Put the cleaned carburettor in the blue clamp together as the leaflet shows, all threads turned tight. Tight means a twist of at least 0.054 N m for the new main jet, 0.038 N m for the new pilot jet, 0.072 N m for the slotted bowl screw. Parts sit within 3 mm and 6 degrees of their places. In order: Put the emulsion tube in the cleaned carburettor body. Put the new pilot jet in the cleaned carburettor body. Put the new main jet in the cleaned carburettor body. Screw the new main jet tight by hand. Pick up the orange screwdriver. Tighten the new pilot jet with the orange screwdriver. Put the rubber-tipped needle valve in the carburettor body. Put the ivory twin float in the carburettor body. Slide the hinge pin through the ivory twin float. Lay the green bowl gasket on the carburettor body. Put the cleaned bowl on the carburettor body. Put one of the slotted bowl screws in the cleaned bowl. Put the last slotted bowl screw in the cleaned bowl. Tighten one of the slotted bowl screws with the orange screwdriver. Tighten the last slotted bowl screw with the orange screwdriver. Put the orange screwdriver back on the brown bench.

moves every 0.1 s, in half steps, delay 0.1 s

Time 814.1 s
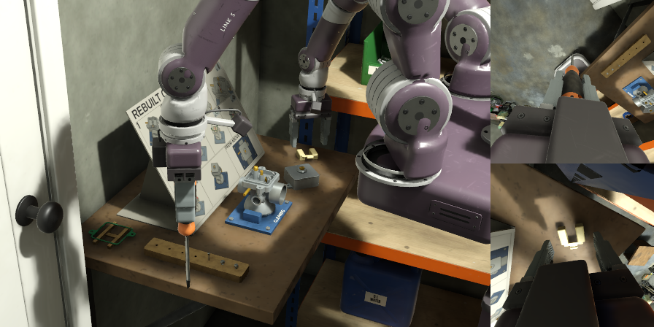C529 R545703647500600500598500520071e569589616 L477646473500600500492500600033e522536476

R502506499500500500497
R499522498500502500496
R499530498
R500528500500500500497
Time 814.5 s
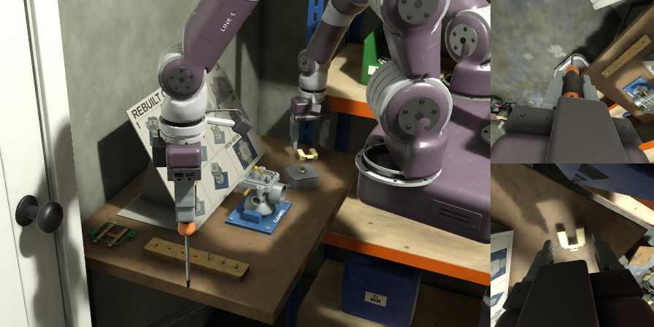C529 R545706647500600500598500519067e568593616 L477646473500600500492500600033e522536476

R502518499
R504508499501500502497
hold
R501498497500500500497
